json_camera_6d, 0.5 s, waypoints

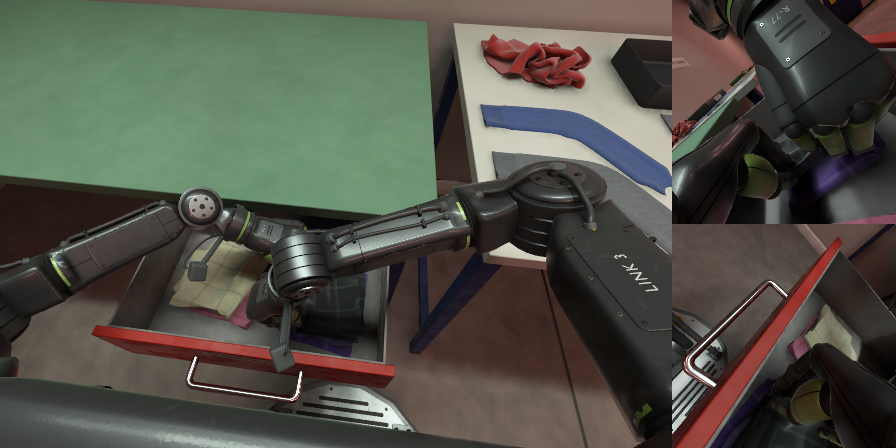R -81 172 571, 31 52 80, -95 8 31, 0, tips 15 36 125, 22 50 125, 3 49 126, -13 47 122, -28 49 110. L -64 89 633, 32 56 76, -94 8 33, 1, tips 16 -36 126, 22 -51 126, 4 -52 126, -12 -47 122, -28 -49 109. Base. Head 7 56. Camera 1295, 0 -56 -83
{"right": {"position": [-0.081, 0.172, 0.571], "rotation": [-0.098, 0.851, -0.516, -0.946, 0.082, 0.315], "gripper": 0.000, "thumb": [0.015, 0.036, 0.125], "index": [0.022, 0.050, 0.125], "middle": [0.003, 0.049, 0.126], "ring": [-0.013, 0.047, 0.122], "little": [-0.028, 0.049, 0.110]}, "left": {"position": [-0.064, 0.089, 0.633], "rotation": [-0.123, 0.821, -0.557, -0.941, 0.082, 0.328], "gripper": 0.001, "thumb": [0.016, -0.036, 0.126], "index": [0.022, -0.051, 0.126], "middle": [0.004, -0.052, 0.126], "ring": [-0.012, -0.047, 0.122], "little": [-0.028, -0.049, 0.109]}, "base": [0.000, 0.000, 0.000], "head": [0.122, 0.971]}

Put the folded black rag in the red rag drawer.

{"right": {"position": [-0.085, 0.172, 0.571], "rotation": [-0.105, 0.853, -0.512, -0.962, 0.044, 0.271], "gripper": 0.000, "thumb": [0.015, 0.035, 0.123], "index": [0.021, 0.059, 0.126], "middle": [0.003, 0.060, 0.126], "ring": [-0.013, 0.059, 0.122], "little": [-0.029, 0.062, 0.111]}, "left": {"position": [-0.067, 0.089, 0.635], "rotation": [-0.120, 0.824, -0.554, -0.957, 0.052, 0.284], "gripper": 0.000, "thumb": [0.016, -0.035, 0.124], "index": [0.021, -0.059, 0.126], "middle": [0.004, -0.062, 0.125], "ring": [-0.012, -0.059, 0.122], "little": [-0.029, -0.064, 0.110]}, "base": [0.000, 0.000, 0.000], "head": [0.121, 0.971]}
